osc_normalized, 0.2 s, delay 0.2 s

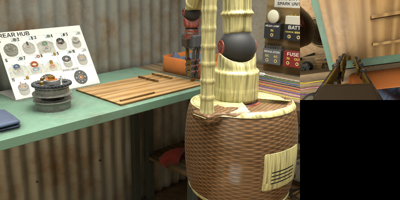R 491 -186 890, -1 0 -100, 100 1 -1, 28. Base. Camera -975 1071 1306, 79 -55 -27, -57 -82 -1

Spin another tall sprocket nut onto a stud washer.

[-0.016, 0.000, -0.035, 0.000, 0.000, 0.392, 0.58, 0.000, 0.000, 0.000]
